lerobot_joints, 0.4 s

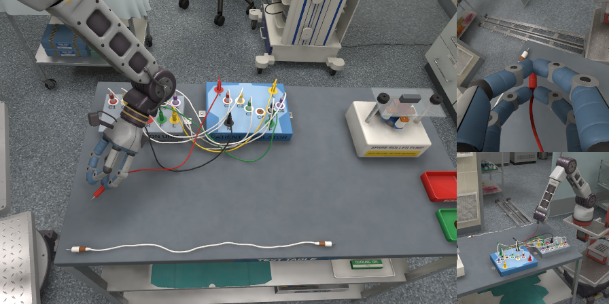R joints 5 36 116 -34 79 -79, 602 -164 105, -67 -49 -55, -30 86 -41, 0, tips 18 -5 146, 18 6 146, -18 8 146, -18 -9 147. Torso joints 417. Base. Camera 705 -570 767, 25 49 -84, 93 -35 8
{"j1.pos": 4.6, "j2.pos": 36.0, "j3.pos": 116.0, "j4.pos": -33.8, "j5.pos": 78.9, "j6.pos": -79.0, "grip.pos": 0, "thumb_x.pos": 18.4, "thumb_y.pos": -5.2, "thumb_z.pos": 145.9, "index_x.pos": 18.4, "index_y.pos": 5.9, "index_z.pos": 145.8, "middle_x.pos": -18.4, "middle_y.pos": 7.9, "middle_z.pos": 146.5, "ring_x.pos": -18.4, "ring_y.pos": -8.8, "ring_z.pos": 146.6, "t1.pos": 417.5, "forward.pos": 0.0, "left.pos": 0.0, "turn_left.pos": 0.0}

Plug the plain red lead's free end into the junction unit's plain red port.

{"j1.pos": 1.8, "j2.pos": 30.6, "j3.pos": 117.2, "j4.pos": -32.1, "j5.pos": 76.8, "j6.pos": -63.2, "grip.pos": 0, "thumb_x.pos": 18.4, "thumb_y.pos": 3.5, "thumb_z.pos": 142.0, "index_x.pos": 18.4, "index_y.pos": -6.9, "index_z.pos": 139.9, "middle_x.pos": -18.4, "middle_y.pos": -5.6, "middle_z.pos": 140.5, "ring_x.pos": -18.4, "ring_y.pos": 6.1, "ring_z.pos": 140.0, "t1.pos": 417.5, "forward.pos": 0.0, "left.pos": 0.0, "turn_left.pos": 0.0}
